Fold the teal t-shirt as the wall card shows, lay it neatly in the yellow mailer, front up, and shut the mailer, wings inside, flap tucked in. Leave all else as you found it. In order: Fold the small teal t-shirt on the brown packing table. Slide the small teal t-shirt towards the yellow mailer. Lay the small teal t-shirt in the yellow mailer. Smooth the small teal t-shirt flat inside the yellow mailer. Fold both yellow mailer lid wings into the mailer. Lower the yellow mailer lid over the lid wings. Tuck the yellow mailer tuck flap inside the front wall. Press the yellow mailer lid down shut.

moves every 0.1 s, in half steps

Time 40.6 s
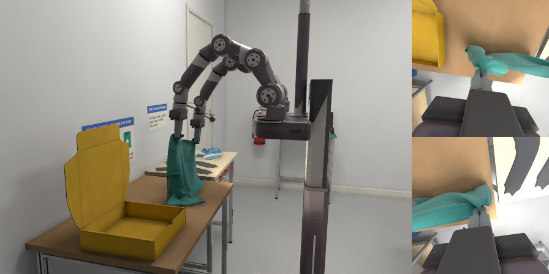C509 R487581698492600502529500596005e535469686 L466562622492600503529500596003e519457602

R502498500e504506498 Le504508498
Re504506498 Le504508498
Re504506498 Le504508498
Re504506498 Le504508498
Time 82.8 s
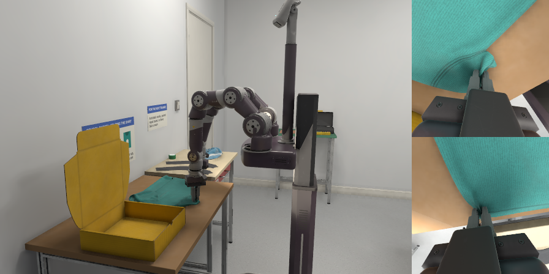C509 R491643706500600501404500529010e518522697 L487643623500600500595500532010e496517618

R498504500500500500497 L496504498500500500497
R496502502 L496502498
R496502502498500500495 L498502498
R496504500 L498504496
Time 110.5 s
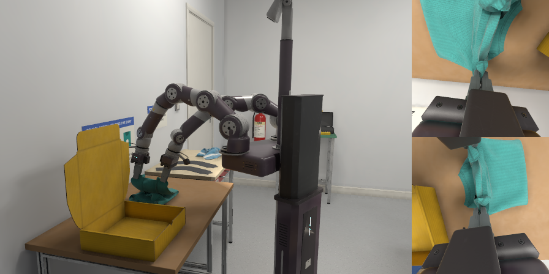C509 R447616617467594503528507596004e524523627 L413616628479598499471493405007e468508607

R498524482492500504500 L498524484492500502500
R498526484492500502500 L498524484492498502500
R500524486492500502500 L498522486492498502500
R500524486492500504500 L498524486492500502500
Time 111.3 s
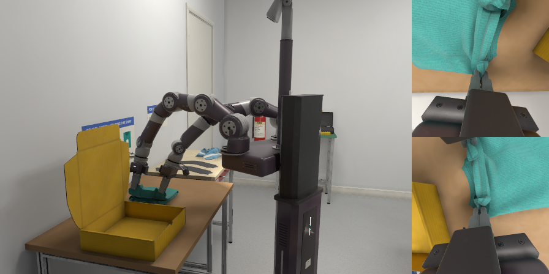C509 R446628611464593493528518594004e522533626 L411628622478597489472482406007e464518608

R500528490492500504500 L498526490494500502500
R500526492492500502500 L500526490492500502500
R500524492494500502500 L500522492494500502500
R502520494496500502500 L500518496496500502500
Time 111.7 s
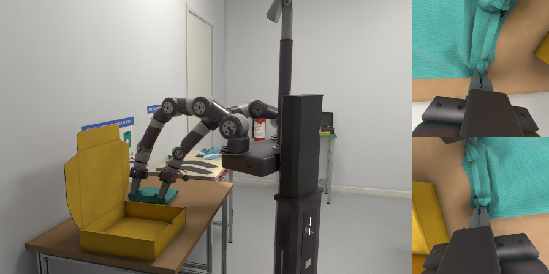C509 R445634609463592489528522593004e521539626 L410634620477596484472478407007e463524609

R502514496 L502514496
R504510498498500502500 L502508498498500502500
hold
R504500500498500500500
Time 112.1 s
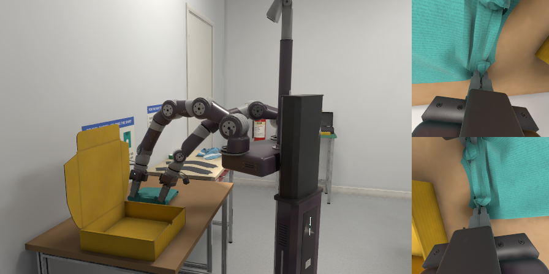C509 R445637609462592488528524593004e521541626 L410636619476596483472476407007e463526610

hold
hold
R500498496498500500510 L500500496498500500504
R500500492496500500518 L500500492494500500515
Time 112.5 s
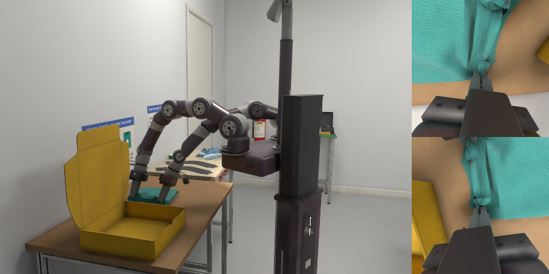C509 R445637608462592487528525593008e521541626 L410637619476596482472476407011e463527610

R500500490494500502500 L500500488494500502500
R500500490494500502508 L498498488494500502508
R498498488496500502500 L498498488494500502500
R498500486496500502500 L498500488494500502500
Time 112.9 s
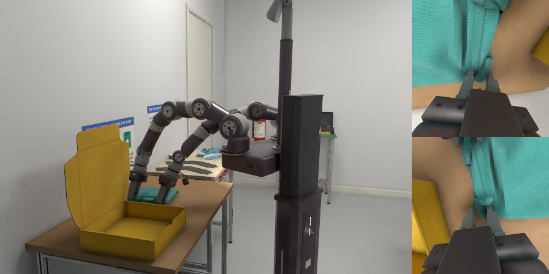C509 R444637606461591484528528592030e521542626 L409637616476594478472471408030e463528610

R498500484494500502500 L498500484496500502500
R498500480494500502500 L498500480496500502500
R496500478494500502500 L496500478494500502500
R496500478 L496500478494500502500
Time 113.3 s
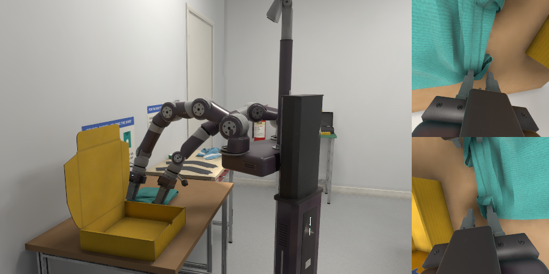C509 R443638602460590480528532591030e521545625 L408638612475593474473468409030e462529609

R496498480494500502500 L498500482496500502500
R498498484 L498498484496500502500
R500496492 L500494490
R502490498 L502490496
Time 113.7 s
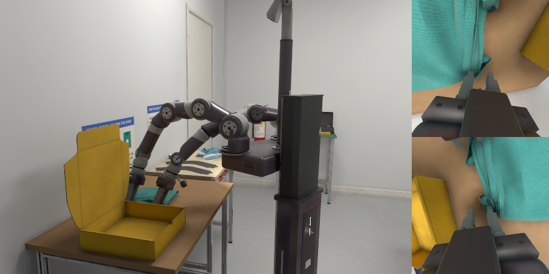C509 R442638599460589478527534590030e521547624 L407638609474592472473465410030e462529608

R504480500 L502480500
R504470502502500500500 L502470502502500500500
R504462502504500498500 L504464502504500500500
R502458502504500498500 L504460502504500498500
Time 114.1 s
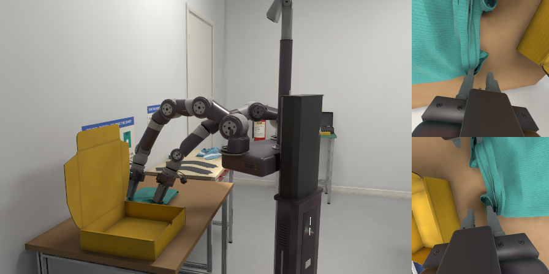C509 R442633599460589479527533590030e521541624 L407632609474593473473466410030e462524607

R504460504504500500500 L504462502504500498500
R504466506504500500500 L504466504504500498500
R506470510506500498500 L506472510506500498500
R508476518508500496500 L508476518506500498500
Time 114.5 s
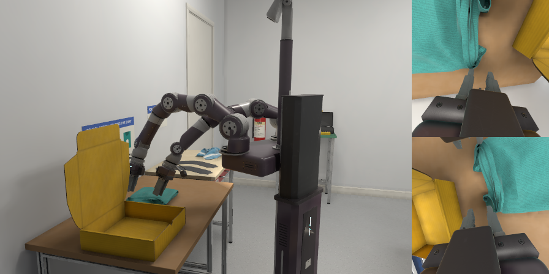C509 R443625600461590482528530591030e522534624 L408625611475594477472470409030e464518606

R510476528508500496500 L512478528508498498500
R516478538508500496500 L516478538508500498500
R516478548508500498500 L516478548508500498500
R517482554508500496500 L517480554508500496500
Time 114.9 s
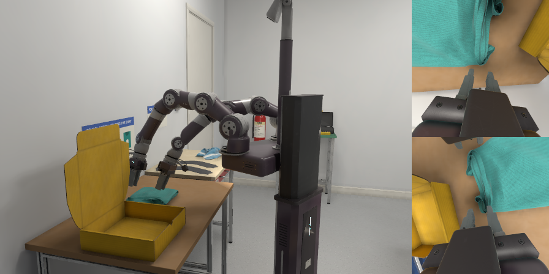C509 R445621608463592488528524593030e523528626 L410621619476595482472476407030e466514608

R519482556508500496500 L519482556508500496500
R519484558508500496500 L521484558508500498500
R519488558508500496500 L519486556510500498500
R519490554508500496500 L519490554510500498500
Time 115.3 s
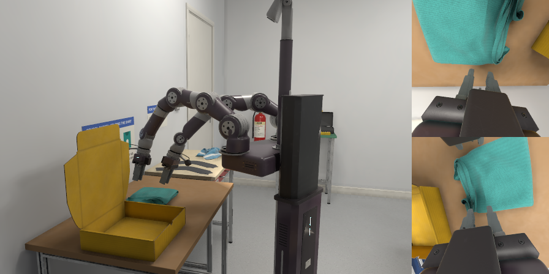C509 R449618620465593493528518594030e524521632 L414618631478597488472482406030e469512613

R518494550508500496500 L518494548508500498500
R514498544508500496500 L516496544508500498500
R514502542508500498500 L516500542508500498500
R514504540506500498500 L514504538506500498500
